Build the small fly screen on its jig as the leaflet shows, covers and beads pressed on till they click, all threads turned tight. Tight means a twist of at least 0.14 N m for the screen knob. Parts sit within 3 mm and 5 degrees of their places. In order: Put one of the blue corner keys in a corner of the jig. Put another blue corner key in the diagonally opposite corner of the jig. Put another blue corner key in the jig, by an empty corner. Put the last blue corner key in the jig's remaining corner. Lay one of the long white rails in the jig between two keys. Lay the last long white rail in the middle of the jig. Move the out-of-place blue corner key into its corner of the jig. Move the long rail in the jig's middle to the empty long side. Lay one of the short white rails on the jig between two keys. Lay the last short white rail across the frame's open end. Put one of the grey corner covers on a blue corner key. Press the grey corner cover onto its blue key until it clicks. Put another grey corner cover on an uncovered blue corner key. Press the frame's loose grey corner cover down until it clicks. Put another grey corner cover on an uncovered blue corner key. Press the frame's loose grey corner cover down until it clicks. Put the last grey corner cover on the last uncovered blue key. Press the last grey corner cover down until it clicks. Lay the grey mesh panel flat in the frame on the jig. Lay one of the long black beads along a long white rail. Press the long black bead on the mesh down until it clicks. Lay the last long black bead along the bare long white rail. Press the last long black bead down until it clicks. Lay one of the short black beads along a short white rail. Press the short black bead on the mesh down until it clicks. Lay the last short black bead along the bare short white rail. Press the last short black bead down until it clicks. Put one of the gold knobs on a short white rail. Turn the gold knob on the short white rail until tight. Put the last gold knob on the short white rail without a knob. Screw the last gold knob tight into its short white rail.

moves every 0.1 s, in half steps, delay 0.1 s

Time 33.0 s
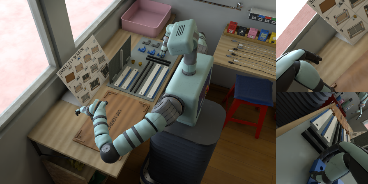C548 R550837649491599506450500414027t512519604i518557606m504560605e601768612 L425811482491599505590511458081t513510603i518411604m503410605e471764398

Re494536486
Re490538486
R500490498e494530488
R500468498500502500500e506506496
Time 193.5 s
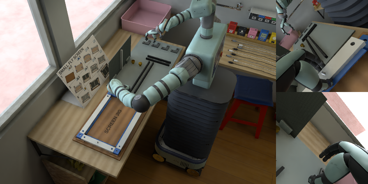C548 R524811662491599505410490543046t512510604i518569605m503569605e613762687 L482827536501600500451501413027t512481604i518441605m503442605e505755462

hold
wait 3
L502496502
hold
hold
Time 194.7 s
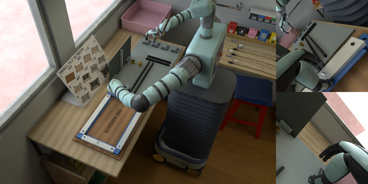C548 R524811662491599505410490543046t512510604i518569605m503569605e613762687 L481829536501600499452499412027t512481604i518441605m503442605e505756463

L502506500
L502506500
L502506500
L502506498
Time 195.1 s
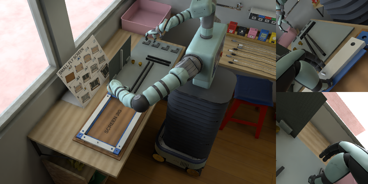C548 R524811662491599505410490543046t512510604i518569605m503569605e613762687 L481830537501600498452498412027t512481604i518441605m503442605e505757464

L502506500
L502506500
L502508500
L502508500
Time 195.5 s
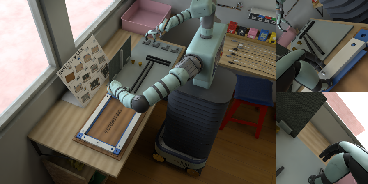C548 R524811662491599505410490543046t512510604i518569605m503569605e613762687 L481833537501600498452499412027t512481604i518441605m503442605e505758464

L502506498
L502508498
L502510498
hold
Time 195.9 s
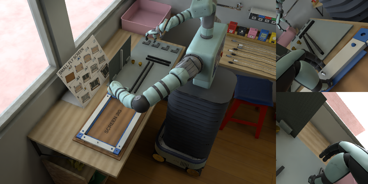C548 R524811662491599504410490543046t512510604i518569605m503569605e613762687 L481833537500600498452498412027t512481604i518441605m503442605e505759464

L500510498
hold
L500498498
hold
hold
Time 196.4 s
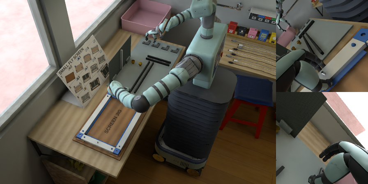C548 R524811662491599504410490543046t512510604i518569605m503569605e613762687 L481833537500600498452498412027t512481604i518441605m503442605e505759464

hold
hold
hold
L504500498
hold
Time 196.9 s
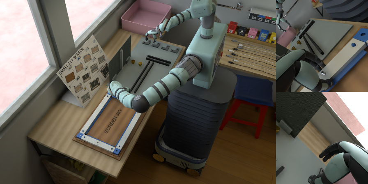C548 R524811662491599504410490543046t512510604i518569605m503569605e613762687 L481833537500600498452498412027t512481604i518441605m503442605e505759464

L506498496
Lt502485497i499510497
L504500498498500498500
L502502500498500496500
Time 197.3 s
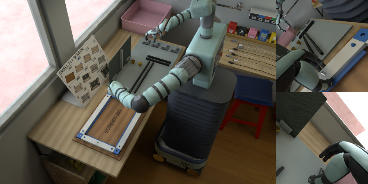C548 R524811662491599504410490543046t512510604i518569605m503569605e613762687 L482833536500600498452499412027t512481604i517441605m503442605e505759464

L502502500498502494500
L502502500
L502502500498500496500
L500500502
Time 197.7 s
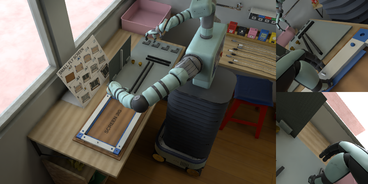C548 R524811662491599505410490543046t512510604i518569605m503569605e613762687 L481834536504600497451499413027t512481604i517441605m503442605e504760465

L498500502498500498500
L498502502498500496500
hold
hold
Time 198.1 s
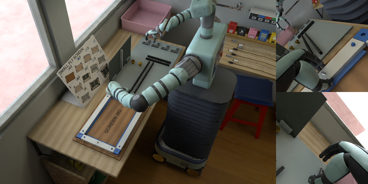C548 R524811662491599505410490543046t512510604i518569605m503569605e613762687 L481835537506600495452499413027t513481604i517442605m503442605e504761467

hold
R512508516500500498500t500505500i500495500m500496500 L502498498t500492499i500505499m500502500
R526518534498500496500 L502496498t499500500i499500500m500501500
R538526550496500494500m500495500 Lt500501500i500499500m500499500
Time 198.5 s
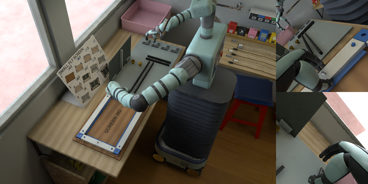C548 R525812663491600504410490543045t512510604i518568605m503568605e615761688 L481835537507600495451499413027t513482604i517441605m503442605e504761467

R546532562496498494500t501504500i500498500m500499500 Lt500501500i500499500m500498500
R550536566498498494500t500501500m500499500 Lt500502500i500498500m500498500
R548536564498500494500t500504499i500497500m500499500 L502496500t500503500i500497500m500497500
R542536554498500494500t500499500i500500501 L502490500t500505500i500494500m500494500
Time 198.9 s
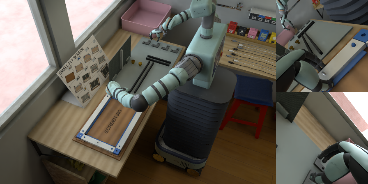C548 R534820676496600502410495542036t513515604i518564605m503565605e625756688 L481835537507600495452499413032t512484605i517439605m503440605e504761467

R532534542498500494500t500499500 L502482498t500504500i501495500
R520532526i500501500 L502472498m500496500
R512526512500500498500 L500462500500498500500
R506516504 L492462504500490500500
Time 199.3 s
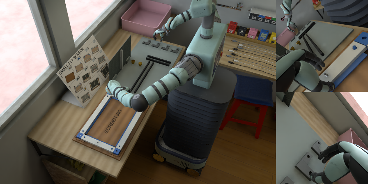C548 R541827685500600500409500542035t513515604i518564606m503563605e629754688 L481832537507600495452499413041t512488605i517434605m503435605e504759466

L486466510502480500500
L484474512504470500500
L484482512504464502500
L482484510502464502500
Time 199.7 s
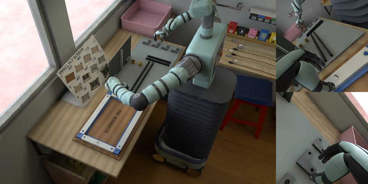C548 R542830686500600500409500542036t513515604i518563605m503563605e629755688 L479825539507600497465500406042t512488605i518434605m503434605e504755464

L484484512502464502500
L484486512504464502500
L484486512504464502500
L482486512504464502500
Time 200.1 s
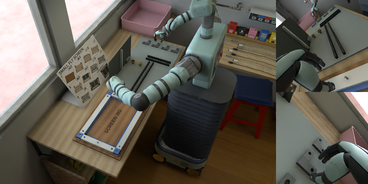C548 R542830686500600500409500542036t513515604i518563605m503563605e629755688 L474822542506600501492501400042t512488605i518434605m503434605e505752462

L484486512504464502500e496478500
L484486512502464502500e496476500
L484486512502464504500
L484486512502464504500
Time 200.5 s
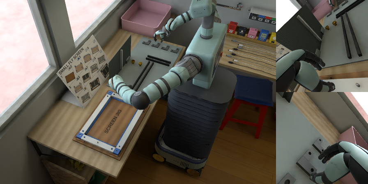C548 R542830686500600500409500542036t513515604i518563605m503563605e629755688 L470819545504600505519504402042t512488605i518434605m503434605e505748461

L484486512502462502500
L484486514502462502500
L484486514502464504500
L482486512500464504500
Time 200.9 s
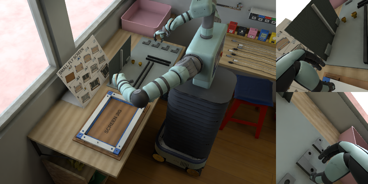C548 R542830686500600500409500542036t513515604i518563605m503563605e629755688 L466817548501600507546506411042t512488605i518434605m503434605e504746462

L482486512500462504500
L482488514502462504500
L484486514502464504500
L484486514500464504500
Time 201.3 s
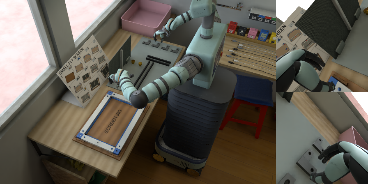C548 R542830686500600500409500542036t513515604i518563605m503563605e629755688 L462814551496600507568508427042t512488605i518434605m503434605e503750464

L484486512500462504500
L484486512500462504500
L486488512500466504500
L492492508500480502500
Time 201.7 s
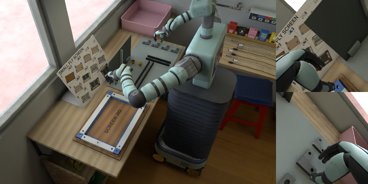C548 R542830686500600500409500542036t513515604i518563605m503563605e629755688 L458812554492600505586510449042t512488605i518434605m503434605e501755469

L498494502
hold
hold
hold
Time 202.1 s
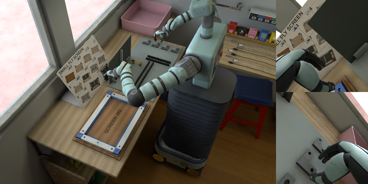C548 R542830686500600500409500542036t513515604i518563605m503563605e629755688 L456811555491599504590510457042t512488605i518434605m503434605e500756471

hold
L502500498
hold
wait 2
R502516498
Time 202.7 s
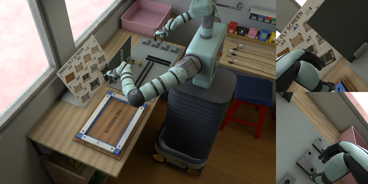C548 R542830686500600500409500542036t513515604i518563605m503563605e629755688 L456811555490599504590510457042t512488605i518434605m503434605e500756471

R504534498500498500500
R504536498
R502528498
R500514498
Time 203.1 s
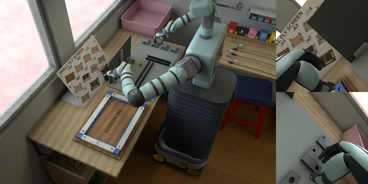C548 R542836686500600500409500542036t513515604i518563605m503563605e629759687 L456811555490599504590510457042t512488605i518434605m503434605e500756471

hold
hold
hold
Rt500503500i500498500m500498500
Rt500505500i500496500m500496500
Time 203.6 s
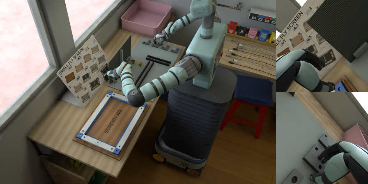C548 R542838686500600500409500542036t512515604i518563605m503563605e629761687 L456811555490599504590510457042t512488605i518434605m503434605e500756471

hold
Rt500505500i500496500m500496500
Rt500505500i500495500m500496500
Rm500496500
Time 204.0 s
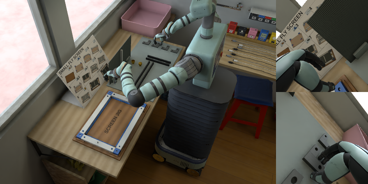C548 R542838686500600500409500542030t512517605i518562605m503559605e629761687 L456811555490599504590510457042t512488605i518434605m503434605e500756471

Rt500505500i500494500m500496501
R504500498498500500500t500505500i500494500m500496501
Rt500505500i500493499m500495500
Rt500499500i500491499m500499499
